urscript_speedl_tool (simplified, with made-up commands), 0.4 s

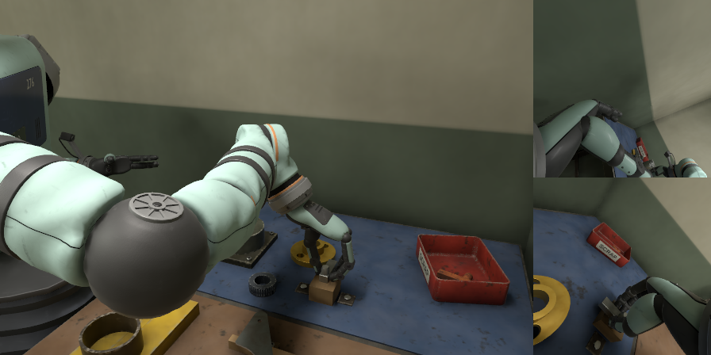R 81 355 515, 0 100 0, 90 0 -43, 9, tips 13 28 104, 20 50 105, 6 50 105. L -297 290 846, 68 -31 -67, -73 -24 -63, 81, tips 13 10 103, 18 -89 104, 3 -90 105. Camera 394, -1 37 93, 100 3 0

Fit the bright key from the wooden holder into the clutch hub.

right: speedl(in_tool([0.000, 0.000, -0.056, 0.00, 0.00, -0.09]), a=5)
right: rq_move(255)
right: set_thumb([0.001, 0.002, 0.000])
right: set_index([0.000, -0.002, 0.000])
right: set_middle([0.000, 0.000, 0.000])
left: speedl(in_tool([0.000, 0.000, 0.000, 0.00, 0.00, 0.00]), a=5)
left: rq_move(0)
left: set_thumb([0.000, 0.000, 0.000])
left: set_index([0.000, 0.000, 0.000])
left: set_middle([0.000, 0.000, 0.000])
